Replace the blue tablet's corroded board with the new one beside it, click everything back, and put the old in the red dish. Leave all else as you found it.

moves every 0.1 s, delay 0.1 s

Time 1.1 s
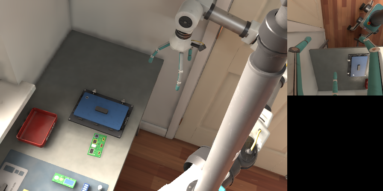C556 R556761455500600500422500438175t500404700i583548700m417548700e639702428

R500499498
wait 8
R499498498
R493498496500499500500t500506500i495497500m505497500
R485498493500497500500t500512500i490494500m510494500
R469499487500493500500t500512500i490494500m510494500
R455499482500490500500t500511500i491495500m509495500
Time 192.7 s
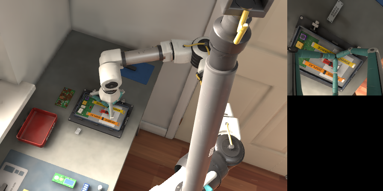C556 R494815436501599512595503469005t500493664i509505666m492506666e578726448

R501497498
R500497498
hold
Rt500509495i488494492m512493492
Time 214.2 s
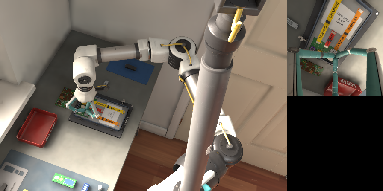C556 R470808425500600500470500405004t500492667i507504667m493504667e557724444

R511499527m493504500
R516499539500501500500t500496500
R520499550
R523500555
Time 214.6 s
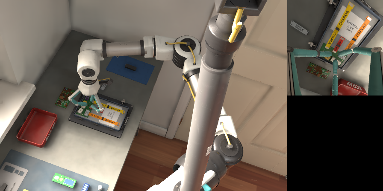C556 R475808438500600500469500405022t500482667i515509667m485509668e564724446

R524499558
R523499557
R522501555
R520504551
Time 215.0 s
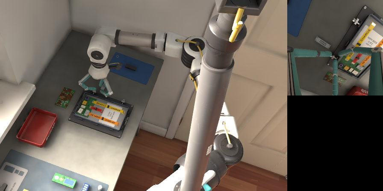C556 R483808456500600499469500405022t500482667i515509667m485509668e570725447

R516506540501501500500
R511507527
R506505513
hold
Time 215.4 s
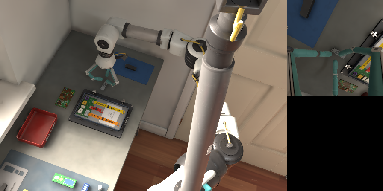C556 R488811470500600500468500405022t500482667i515509667m485509668e574728448

hold
hold
R501499496500504500500
R503501495500508500500
R503504495500508500500
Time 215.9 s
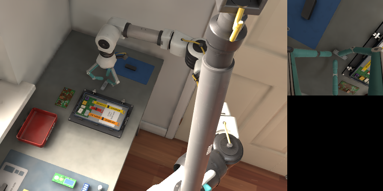C556 R488811470500600500467500406022t500482667i515509667m485509668e575728448

R502508497
R500510498
R500511499
R500509499e498503500
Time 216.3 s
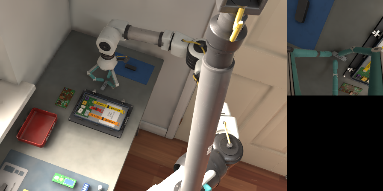C556 R489814469500600500461500408022t500482667i515509667m485509668e575730448

R500507499
R499504499
R499502498
hold
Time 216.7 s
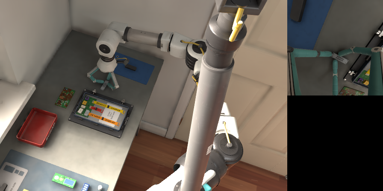C556 R489817469500600500461500408022t500482667i515509667m485509668e575730448

hold
hold
Rt500503500i498499500m502498500
Rt500505500i496498500m504497500
Rt500505500
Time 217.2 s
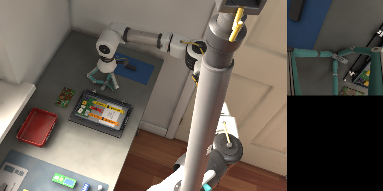C556 R489818469500600500461500408019t500484667i514508667m486508668e575730448

R500499499t500505500i496498500m505498500
Rt500501499i499499499m502500499
Rt500501499i497498498m503499498
hold
R500498499t500501499
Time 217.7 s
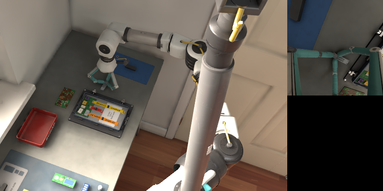C556 R489817469500600500461500408013t500488667i513507667m488506667e575730448

R501497499i497499499
R500494499
R500492499
R500490498
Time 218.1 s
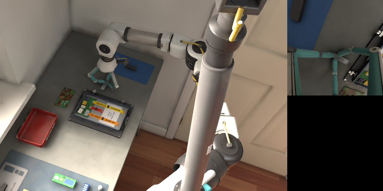C556 R489817469500600500461500408013t500489666i513506667m488506667e575730448

R500490498
hold
hold
hold
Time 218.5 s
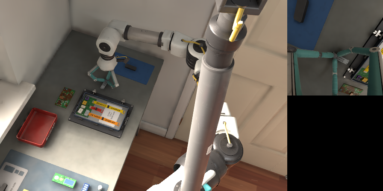C556 R489814469500600500461500408013t500489666i513506667m488506667e575728448

hold
R499495498
R498491495
R494486487501499500500
R490485477501498500500
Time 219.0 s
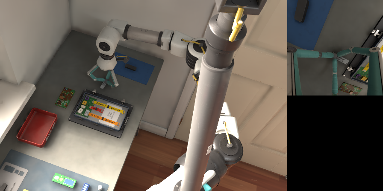C556 R489813469500600500460500408013t500489666i513506667m488506667e575728448

R483488464500497500500
R479493454500496500500
R476497449499495500500
R476499450500495500500
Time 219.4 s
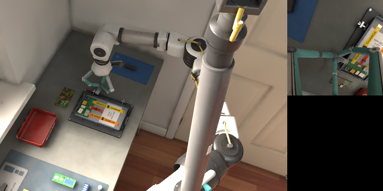C556 R483809456500600500464500407013t500489666i513506667m488506667e572726447

R481502459
R486505469500498500500
R492507482
R496508491499499500500
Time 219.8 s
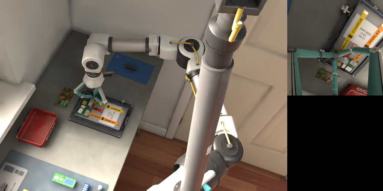C556 R476811442500600500468500405012t500489666i513506667m488506667e565726446

R499505497
R500502499
hold
hold
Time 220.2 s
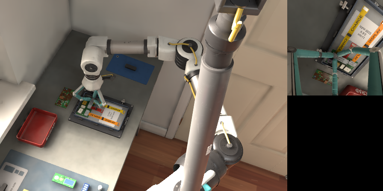C556 R476812442500600500468500405012t500489666i513506667m488506667e564727446

R500501499t500501500i496499498m504499498
R500503499t500502499m505498498
R500504499i495498498
R500503499
hold
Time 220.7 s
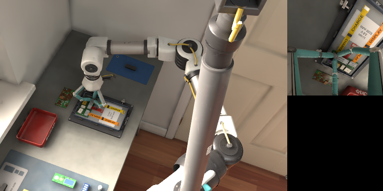C556 R476814442500600500468500405012t500489666i513506667m488506667e564728446

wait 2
Ri496499498m503499498
Rt500501500i499500500m501500500
Rt500499500i501500500m499500500
Rt500498500i501501500m499501500
Rt500497500i502501500m498501500
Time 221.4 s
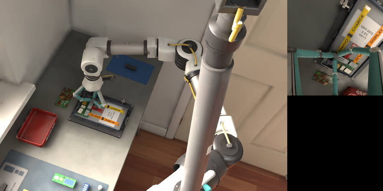C556 R476814442500600500468500405012t500489666i513506667m488506667e564728446

Rt500497500i503502500m497502500
R500499498t500495501i503502500m496503500
Rt500495501
Rt500496501i501501500
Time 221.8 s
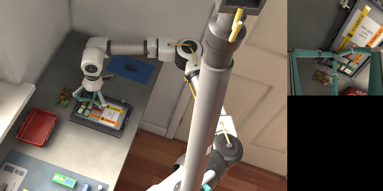C556 R476814442500600500468500405020t500485666i516508667m485508667e564728446

R500499499
Ri500501500
hold
R500500499
hold
R500499499
R500496499t500499501
R500494499
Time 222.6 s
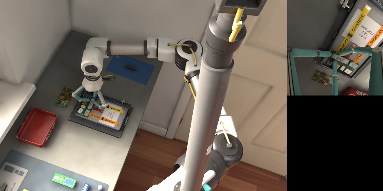C556 R476814442500600500468500405025t500481667i516510667m484509667e564728446

R500492498
R500493498
hold
hold
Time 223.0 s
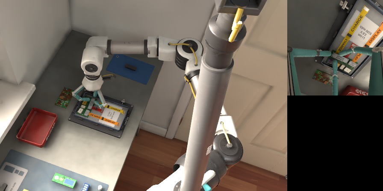C556 R476812442500600500468500405025t500480668i516510667m484509667e565727446

hold
R499497498t500503500i498498500m502499500
R499496496t500505500i496497500m504498500
R497496490501500500500t500505500m504498500e497497499
R496497485t500505500i496498500m504498500e494496498
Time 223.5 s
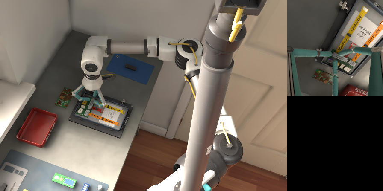C556 R476812442500600500468500405021t500483668i515508667m485508667e564727446

R495498484t500505500i496498500m504498500
R496500488t500505500i496498500m504498500
Rt500501500i499500500m501500500
Rt500506496i493496496m507496496
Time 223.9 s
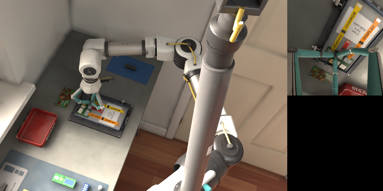C556 R474811437500600501468500405009t500490668i510505667m490506667e563725445

R500499498t500501500i498499500m502499500
Rt500505497i495497497m505497497
Rt500509495i490494494m510494494
Rt500499501i501501501m499500501
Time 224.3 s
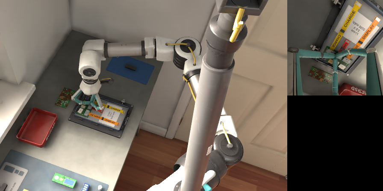C556 R474812437500600500468500405000t500494665i506503666m494504665e562726445

R500500499
R500501499m498501502
R500503499
R500505499
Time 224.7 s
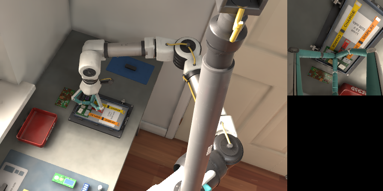C556 R474812437500600500468500405003t500492667i507504667m493504667e562726445

R500507499
R500509499
R500511498
R500515498t500499502
